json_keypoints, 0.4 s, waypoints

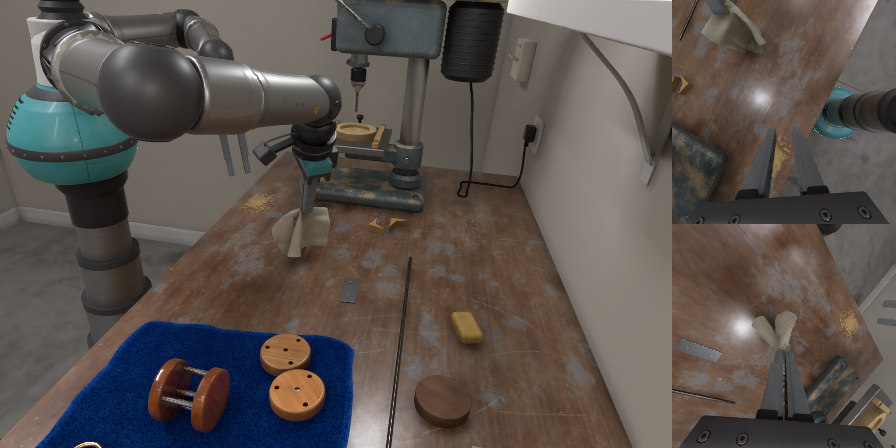R 312 -275 120, 16 39 -91, 13 90 41, 2. L 275 -50 119, 3 -30 -95, -97 22 -10, 22. Camera -61 -915 466, 50 73 -46, 84 -55 4
{"right": {"points": [292.6, -321.4, 229.1, 310.3, -284.6, 115.7, 313.0, -264.8, 124.6]}, "left": {"points": [270.9, -13.7, 233.3, 254.2, -45.4, 116.9, 294.9, -54.8, 121.2]}}

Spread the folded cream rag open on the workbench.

{"right": {"points": [265.4, -345.2, 209.7, 309.8, -291.2, 111.4, 308.8, -271.8, 124.4]}, "left": {"points": [292.8, -55.7, 212.7, 268.6, -83.0, 96.5, 309.8, -90.8, 97.3]}}
